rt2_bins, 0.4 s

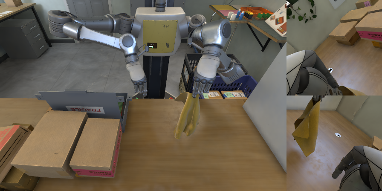R 555 -97 193, -3 9 -100, 95 31 0, 24, tips 14 23 134, 17 79 136, 7 47 80, -11 44 71. L 671 116 287, 8 -3 -100, -94 32 -8, 0, tips 17 -42 135, 18 -56 136, 7 -49 67, -11 -46 60. Base. Camera 1099 -71 682, -72 -3 -69, -3 100 -1

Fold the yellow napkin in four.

0 128 128 162 128 128 128 196 128 128 128 128 128 128 128 128 128 128 128 128 128 128 161 128 128 128 254 128 128 128 128 128 128 128 128 128 128 128 128 128 128 128
